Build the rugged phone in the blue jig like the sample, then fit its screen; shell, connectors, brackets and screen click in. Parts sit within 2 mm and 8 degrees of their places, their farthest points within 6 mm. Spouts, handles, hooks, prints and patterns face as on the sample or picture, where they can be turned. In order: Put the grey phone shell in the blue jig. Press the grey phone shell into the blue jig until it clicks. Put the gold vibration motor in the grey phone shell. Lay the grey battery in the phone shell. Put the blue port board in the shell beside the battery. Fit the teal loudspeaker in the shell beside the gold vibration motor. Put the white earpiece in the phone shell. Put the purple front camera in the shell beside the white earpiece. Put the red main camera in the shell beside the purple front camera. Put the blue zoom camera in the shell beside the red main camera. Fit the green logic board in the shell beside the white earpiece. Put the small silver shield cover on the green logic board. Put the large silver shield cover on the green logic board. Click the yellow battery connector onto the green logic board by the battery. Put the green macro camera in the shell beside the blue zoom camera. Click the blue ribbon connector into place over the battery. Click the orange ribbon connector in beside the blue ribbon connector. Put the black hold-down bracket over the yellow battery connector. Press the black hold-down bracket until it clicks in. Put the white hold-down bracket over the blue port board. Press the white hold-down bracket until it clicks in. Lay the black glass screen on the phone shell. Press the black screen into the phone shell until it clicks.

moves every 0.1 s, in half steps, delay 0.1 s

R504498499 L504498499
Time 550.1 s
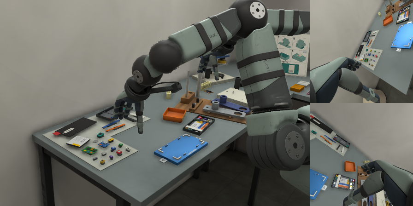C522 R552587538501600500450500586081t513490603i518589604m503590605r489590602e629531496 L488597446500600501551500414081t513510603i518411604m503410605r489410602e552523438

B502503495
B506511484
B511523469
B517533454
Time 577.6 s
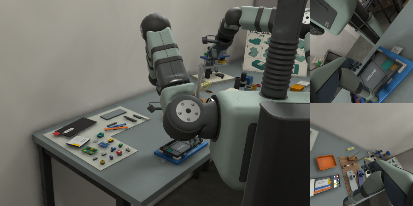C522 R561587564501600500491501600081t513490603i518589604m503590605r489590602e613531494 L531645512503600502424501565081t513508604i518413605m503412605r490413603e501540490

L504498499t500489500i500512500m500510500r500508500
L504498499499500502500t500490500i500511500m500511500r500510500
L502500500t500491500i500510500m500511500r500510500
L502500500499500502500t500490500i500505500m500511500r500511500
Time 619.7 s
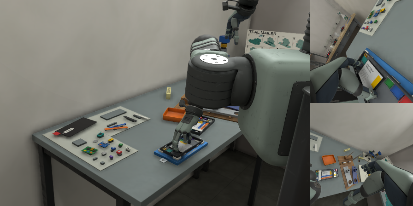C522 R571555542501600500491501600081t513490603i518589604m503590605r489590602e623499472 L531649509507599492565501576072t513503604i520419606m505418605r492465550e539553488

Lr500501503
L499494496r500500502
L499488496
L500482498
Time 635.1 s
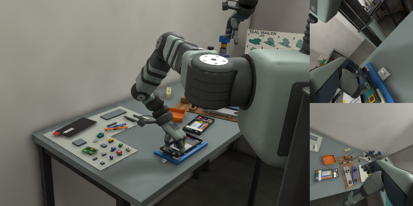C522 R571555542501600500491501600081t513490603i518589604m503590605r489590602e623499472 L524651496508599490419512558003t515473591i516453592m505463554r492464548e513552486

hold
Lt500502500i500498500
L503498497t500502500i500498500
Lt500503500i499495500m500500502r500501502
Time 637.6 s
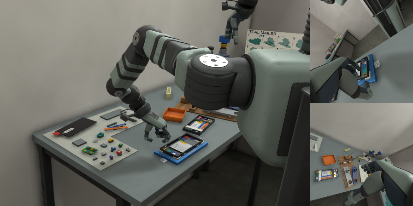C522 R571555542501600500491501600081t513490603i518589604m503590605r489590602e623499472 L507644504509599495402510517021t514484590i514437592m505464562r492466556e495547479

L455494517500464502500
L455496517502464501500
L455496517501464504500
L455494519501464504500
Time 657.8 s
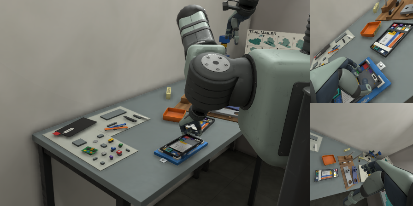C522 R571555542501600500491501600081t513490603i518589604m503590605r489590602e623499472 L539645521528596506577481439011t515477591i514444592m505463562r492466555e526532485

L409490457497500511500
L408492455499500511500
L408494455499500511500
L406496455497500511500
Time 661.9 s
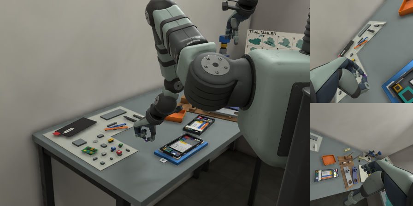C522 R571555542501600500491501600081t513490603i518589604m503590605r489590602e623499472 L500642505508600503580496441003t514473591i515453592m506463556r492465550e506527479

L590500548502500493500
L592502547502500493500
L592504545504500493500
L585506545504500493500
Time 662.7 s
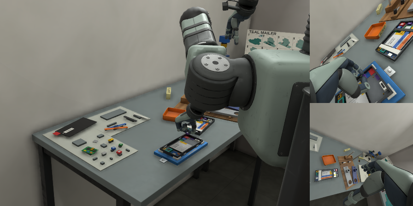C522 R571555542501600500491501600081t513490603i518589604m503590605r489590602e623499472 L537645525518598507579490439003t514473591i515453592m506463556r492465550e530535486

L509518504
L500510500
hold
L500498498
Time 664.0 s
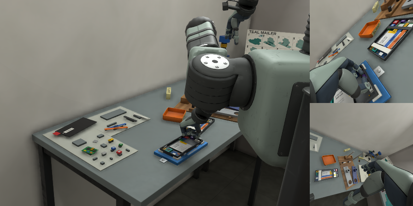C522 R571555542501600500491501600081t513490603i518589604m503590605r489590602e623499472 L541651528517598506579490440003t514473591i515453592m506463556r492465550e534541487

hold
hold
hold
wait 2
L499498496
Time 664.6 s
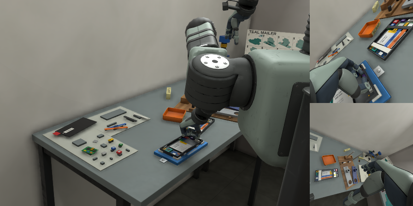C522 R571555542501600500491501600081t513490603i518589604m503590605r489590602e623499472 L541651528517598506579490440003t514473591i515453592m506463556r492465550e534541487

Lt502496498
hold
hold
Lt500498499i500502499
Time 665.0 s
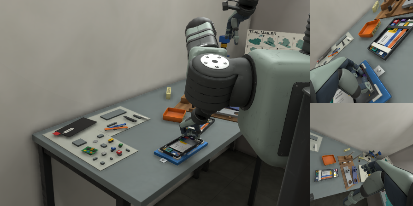C522 R571555542501600500491501600081t513490603i518589604m503590605r489590602e623499472 L541651527517598506579490440003t515473591i515453592m506463556r492465550e534541487

Lt499500500i500501500
Lt499501500i500499500
hold
Lt500502500i500498500
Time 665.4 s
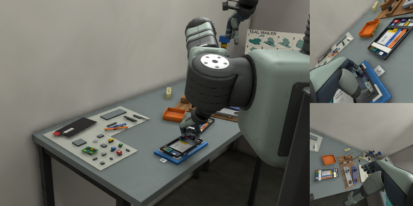C522 R571555542501600500491501600081t513490603i518589604m503590605r489590602e623499472 L541651527517598506579490440003t515474591i515453592m506463556r492465550e534541487

Lt499503500i499494500m500500503r500501503
Lt500501500m500500504
Lt500499500i499494500
Li499495500r500500501
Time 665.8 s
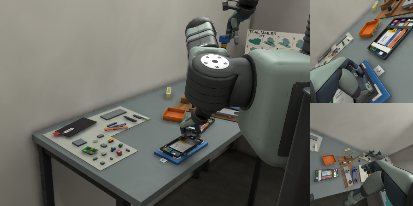C522 R571555542501600500491500600081t513490603i518589604m503590605r489590602e623499472 L541651527518598506579490440007t515476590i515450591m506463558r492466552e534541487

L496496501i499495500
L496494501
L498490500
L498492499i499496502
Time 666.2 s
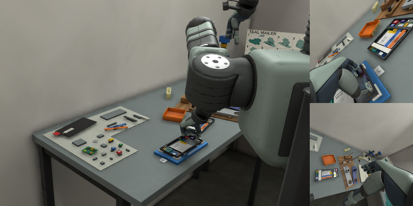C522 R571555542501600500491500600081t513490603i518589604m503590605r489590602e623499472 L541651527517598506579490440007t515475590i515447591m506463560r492466553e534540487

Li500499501m500500501r500500501
L501498498i500502500m500500502
Lr500500502
Li500503500
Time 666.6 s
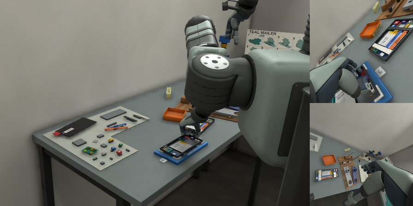C522 R571555542501600500491501600081t513490603i518589604m503590605r489590602e623499472 L541650528517598506579490440008t515475590i514445592m506463561r492466554e533540487

Lm500500501
L500496498t500503500i500498500
L495484495500502502500t499505500i499495499
L485474491500508502500
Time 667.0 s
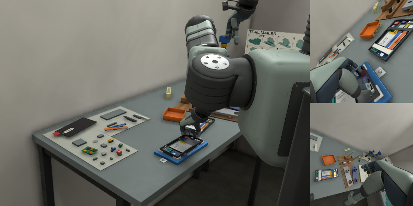C522 R571555542501600500491501600081t513490603i518589604m503590605r489590602e623499472 L541649528517598506579490440009t515476590i515446592m506463562r492466555e533539487

L467474483500520502500i500498500
L450482473499530504500
L441488471499536504500
L439490472499536504500
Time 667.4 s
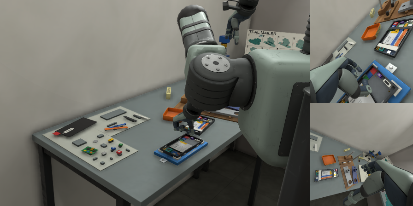C522 R571555542501600500491500600081t513490603i518589604m503590605r489590602e623499472 L532645523516599503568492427014t514479590i514442592m506463562r492466555e527532485

L439492472500536506500
L441494471500536506500
L441494471501536506500
L441494471501536504500
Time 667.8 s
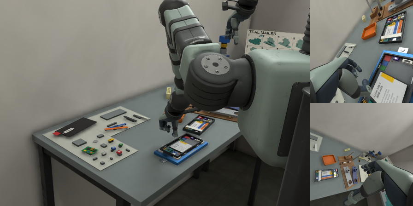C522 R571555542501600500491501600081t513490603i518589604m503590605r489590602e623499472 L518643518512599499546494411014t514479590i514442592m506463562r492466555e513527481

L441496471501538504500
L441498471501538506500e427502464
L441498471501538506500
L443500471501538504500
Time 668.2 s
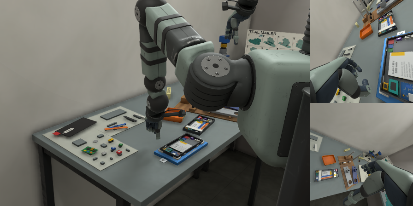C522 R571555542501600500491501600081t513490603i518589604m503590605r489590602e623499472 L505643511508600497520496402014t514479590i514442592m506463562r492466555e498526474

L443500471503536503500
L443500471503536505500
L443502471503538505500
L443504469503536503500
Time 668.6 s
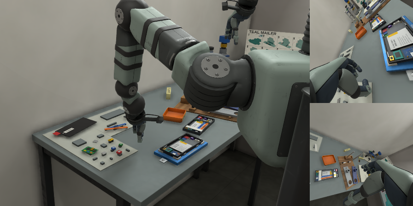C522 R571555542501600500491500600081t513490603i518589604m503590605r489590602e623499472 L491643506504600498492498400014t514479590i514442592m506463562r492466555e485527466

L441506469503536503500
L443510471503536503500
L450516473503532503500
L462522479503524503500
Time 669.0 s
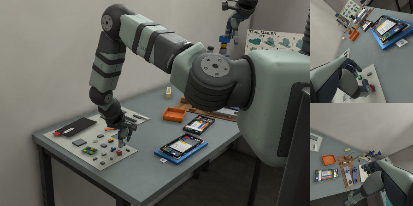C522 R570555542501600500491500600081t513490603i518589604m503590605r489590602e623499472 L478645500502600499466500406014t514479590i514442592m506463562r492466555e477532460

L478524487502514501500
L495520495
L501510498
L504502499
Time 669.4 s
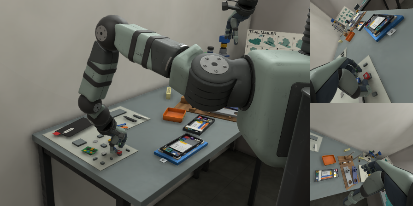C522 R570555542501600500491501600081t513490603i518589604m503590605r489590602e623499472 L474650497501600500457501410014t514479590i514442592m506463562r492466555e474539459

L504498499
hold
hold
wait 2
L504498499
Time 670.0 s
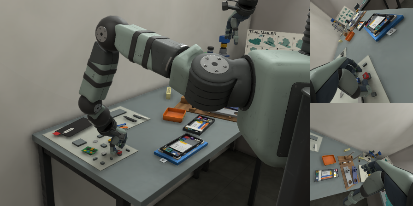C522 R571555542501600500491501600081t513490603i518589604m503590605r489590602e623499472 L474651497501600500457501410014t514479590i514442592m506463562r492466555e474539459

hold
L504498499
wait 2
L501502498t500497500i500504500
L501508496t501495500i501505500
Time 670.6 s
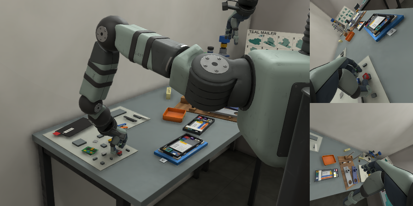C522 R571555542501600500491501600081t513490603i518589604m503590605r489590602e623499472 L474651498501600500457501410014t514479590i514442592m506463562r492466555e474539459

Li501505500
Li500505500
L502498500500500502500t500498500i500505500
Lt500498500i501505500
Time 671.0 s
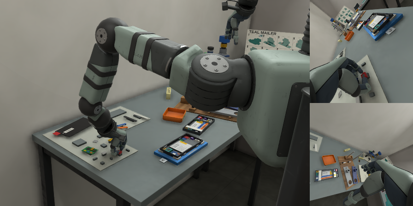C522 R571555542501600500491501600081t513490603i518589604m503590605r489590602e623499472 L474652497501600500457501410006t515475590i515448592m506463562r492466555e474541459

Lt500498500i501505500
Lt500500499i500502499
Lt500498498i500503497m500500497r500500498
hold
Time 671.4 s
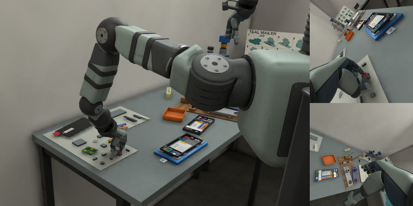C522 R571555542501600500491501600081t513490603i518589604m503590605r489590602e623499472 L474652498500600500457500410005t515475591i515451593m506463562r492466555e474540459

Lt501495498i501504498r500500497
Lm500500497
L503494497
L503480497t500496499m500500497r500499498
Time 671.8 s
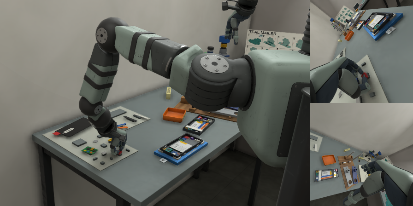C522 R571555542501600500491501600081t513490603i518589604m503590605r489590602e623499472 L474652497500600500457500410005t515474590i515451592m506463559r492466552e474540459

L509466502
L532462515504502499500
L559466529508506500500
L579474538512508499500
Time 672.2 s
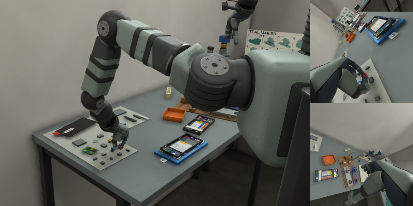C522 R570555542501600500491501600081t513490603i518589604m503590605r489590602e623499472 L477646499501600502457502410005t515475591i516452592m506463556r492465550e476535460

L589482544512508499500
L592488545512508499500
L594492545514508497500
L594494545516510496500
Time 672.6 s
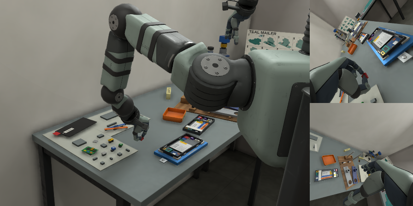C522 R571555542501600500491501600081t513490603i518589604m503590605r489590602e623499472 L495642509501599510451510413005t515475591i516452592m506463556r492465550e482532466

L592496545514510499500
L592500547514508497500
L592502545514508497500
L589504544514508497500
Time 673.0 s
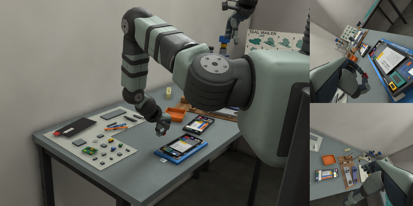C522 R571555542501600500491500600081t513490603i518589604m503590605r489590602e623499472 L516642520505598521446520418005t515475591i516452592m506463556r492465550e490535473

L582508541514508497500
L568510533510506498500
L551512524508504498500
L530516513
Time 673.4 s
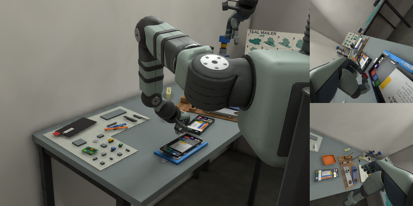C522 R571555542501600500491501600081t513490603i518589604m503590605r489590602e623499472 L534644529508595529442528424005t515475591i516452592m506463556r492465550e498541480

L511518501
L503510497
hold
hold
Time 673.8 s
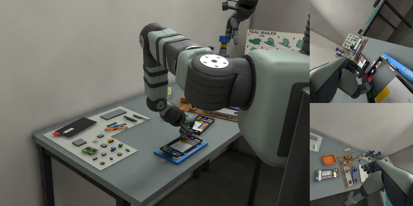C522 R571555542501600500491501600081t513490603i518589604m503590605r489590602e623499472 L537647531509595530441530425005t515475591i516452592m506463556r492465550e501546482

hold
L500502498496502499500t501495498i500503499r500500499
L500506500490502500500
L500508500
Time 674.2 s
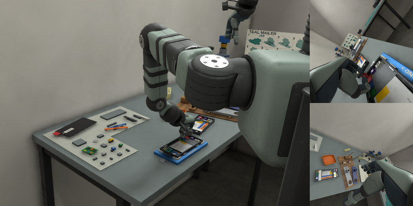C522 R571555542501600500491500600081t513490603i518589604m503590605r489590602e623499472 L537648531510595528441528424005t515475591i515451592m506463556r492465550e501546482

L502506500
L501504498
L501502498
L501502498
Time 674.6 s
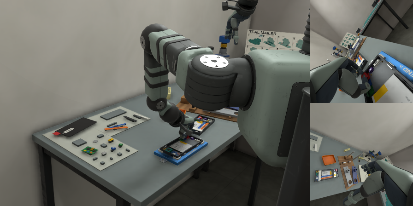C522 R571555542501600500491501600081t513490603i518589604m503590605r489590602e623499472 L537650531509596526441526424005t515474591i515451592m506463556r492465549e502546482

L503502495
hold
L501498498
hold
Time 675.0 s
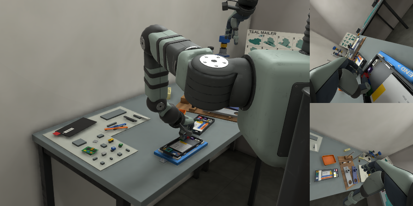C522 R571555542501600500491501600081t513490603i518589604m503590605r489590602e623499472 L537650531509596526441526424005t515474591i515451592m506463556r492465549e502547482

hold
Lt500498499i500502499
Lt499500500i500501500
Lt500501500i500499500
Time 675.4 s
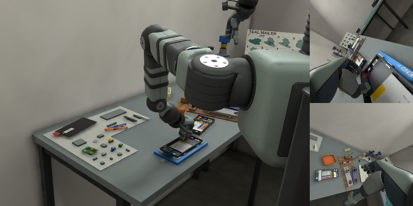C522 R571555542501600500491501600081t513490603i518589604m503590605r489590602e623499472 L537650531509596526441526424005t515474591i515451592m506463556r492465549e502547482

hold
Lt501502500i500498500
Lt500503500i499495500m500500503r500501503
Lt499502500m500500504r500501504
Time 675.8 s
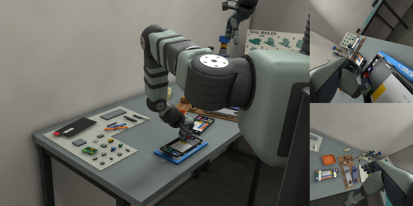C522 R571555542501600500491501600081t513490603i518589604m503590605r489590602e623499472 L537650531509596526441526424007t515476591i515450592m506463556r492465549e502547482

Lt499500500
Lt500499500i500498500r500500501
L501496498
L501492498e495496497
L501488498m500500501r500500501e495496497
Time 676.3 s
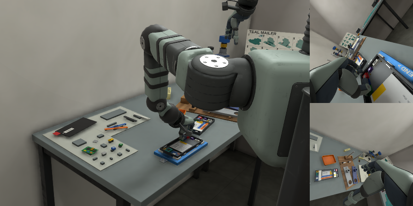C522 R571555542501600500491501600081t513490603i518589604m503590605r489590602e623499472 L537650531509596526441526424010t515476591i515445592m506463560r492466553e501547482

L503490497t500499500m500500502r500500502e498496499
hold
hold
Lm500500501r500500501
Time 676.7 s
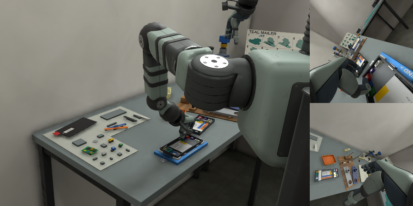C522 R571555542501600500491500600081t513490603i518589604m503590605r489590602e623499472 L537648531509596526441526424009t515476591i515445592m506463561r492466555e500545481

L502498500
L497492497498502500500t500502500i500498500
L492480494
L472474486498502500500
L442478475494504501500
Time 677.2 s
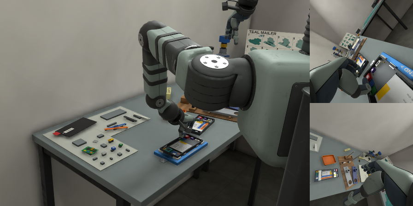C522 R571555542501600500491501600081t513490603i518589604m503590605r489590602e623499472 L536647530509596525440526424011t515477591i515444592m506463562r492466555e500543481

L421484466490506502500
L410488462489508505500
L406490461489508505500
L406492461491508504500
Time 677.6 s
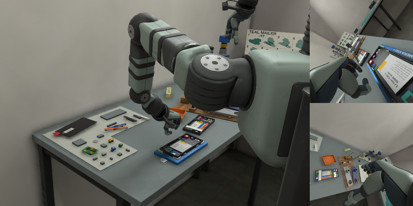C522 R571555542501600500491500600081t513490603i518589604m503590605r489590602e623499472 L520643524508598519436520426011t515477591i515443592m506463562r492466555e492538475

L405496460491508504500
L405498460489508505500
L406500461489508505500
L408504461489508507500
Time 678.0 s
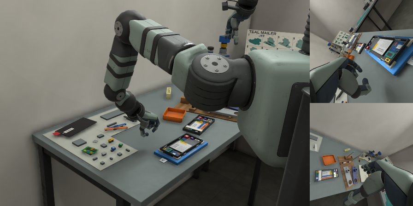C522 R571555542501600500491501600081t513490603i518589604m503590605r489590602e623499472 L498642515506599511431512428011t515477591i515443592m506463562r492466555e484537469

L410508461489508507500
L412508462491506504500
L426514469493506504500
L444522475493504504500
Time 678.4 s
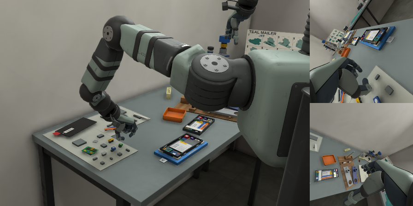C522 R571555542501600500491501600081t513490603i518589604m503590605r489590602e623499472 L477644507503600503427504432011t515477591i515443592m506463562r492466555e477541463

L467524483495502503500
L488522493
L501514498
L504504499
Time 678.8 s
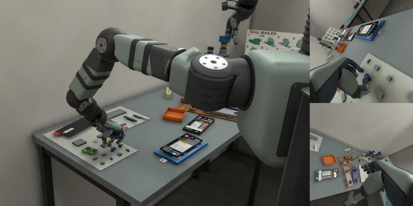C522 R570555542501600500491500600081t513490603i518589604m503590605r489590602e623499472 L468650503501600499425500434011t515477591i515443592m506463562r492466555e474548461

hold
hold
L501504498502500501500t500498500i500503500
L501508498t500495500i500506500
